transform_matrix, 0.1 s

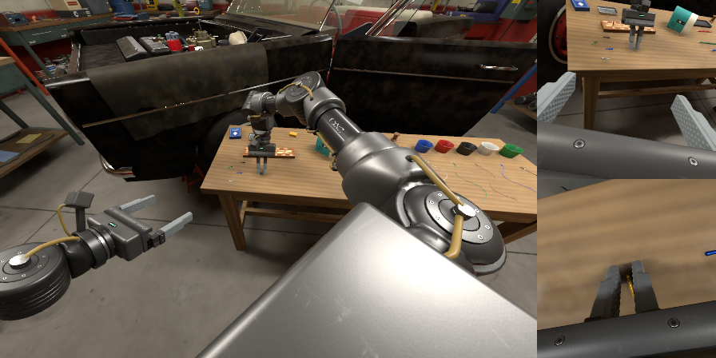R 562 -383 15, -30 29 -91, 70 71 0, 15. L 443 -17 210, 37 -83 -41, -91 -42 4, 110. Camera 111 -51 563, 53 -43 -73, -64 -77 0
right matrix: -0.649 0.700 -0.299 0.562 0.636 0.714 0.291 -0.383 0.417 -0.001 -0.909 0.015; gripper: 0.015
left matrix: 0.203 -0.908 0.367 0.443 -0.361 -0.417 -0.834 -0.017 0.910 0.037 -0.412 0.210; gripper: 0.110

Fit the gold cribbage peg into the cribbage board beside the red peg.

right matrix: -0.649 0.700 -0.297 0.563 0.637 0.714 0.292 -0.382 0.417 0.000 -0.909 0.014
left matrix: 0.203 -0.908 0.367 0.443 -0.361 -0.418 -0.834 -0.017 0.910 0.037 -0.412 0.209
